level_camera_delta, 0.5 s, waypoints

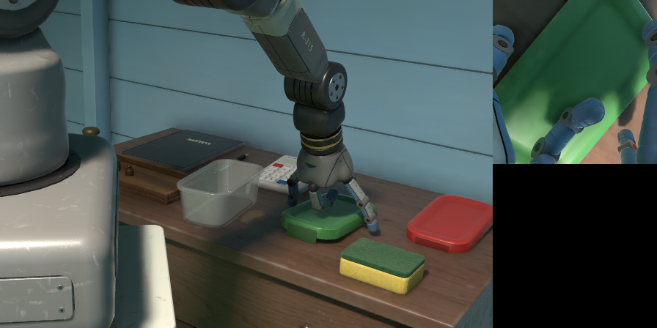R 144 400 972, 19 94 29, 81 1 -58, 126, tips 0 -68 123, 72 0 123, 0 72 123, 16 0 92. Camera 420, 1 32 95, 100 -4 0

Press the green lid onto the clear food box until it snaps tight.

R501500500500500500464t500520501i500500500m500481505r500500501
